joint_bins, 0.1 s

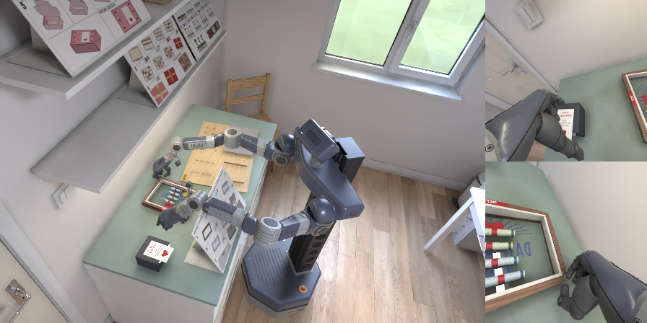R joints 36 84 -88 29 97 -55 -22, 702 -392 25, -8 -2 -100, 98 17 -8, 3, tips 17 33 106, 19 58 105, 7 43 74, -10 40 66, -21 39 59. L joints 13 111 -106 52 99 -56 40, 690 43 202, 1 -14 -99, -100 8 -2, 64, tips 15 7 125, 15 -101 125, 6 -44 74, -9 -40 66, -21 -40 60. Torso joints 473. Base. Camera 694 877 1422, -24 -67 -70, -96 25 9

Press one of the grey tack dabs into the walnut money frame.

128 128 128 127 128 128 128 20 128 128 128 128 128 128 128 128 128 128 128 128 128 128 128 128 128 128 128 128 128 128 169 128 128 128 128 128 128 128 128 128 128 128 128 128 128 128 128 128 128 128
